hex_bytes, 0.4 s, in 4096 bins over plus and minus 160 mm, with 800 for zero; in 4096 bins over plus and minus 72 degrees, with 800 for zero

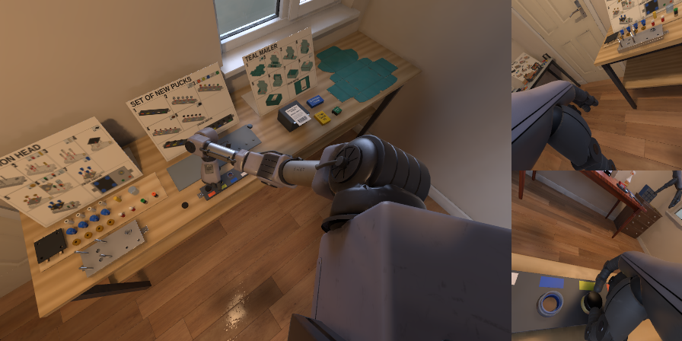R -168 844 363, 0 100 2, 8 2 -100, 12, tips 15 26 108, 22 63 109, 5 43 72, -11 40 63, -27 38 57. L -233 678 -322, 0 100 0, 97 0 -25, 96, tips 15 12 123, 26 -105 124, 5 -106 125, -16 -106 122, -40 -102 103. Base. Camera 865, 0 89 45, 100 0 0

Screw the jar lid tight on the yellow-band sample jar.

8177F5843809821CA5FFF80681D7F47F37DC7FE8008027C97FF8017D57FF8007EA800800800800800800000800800800800800800800800800800800800800800800800800800
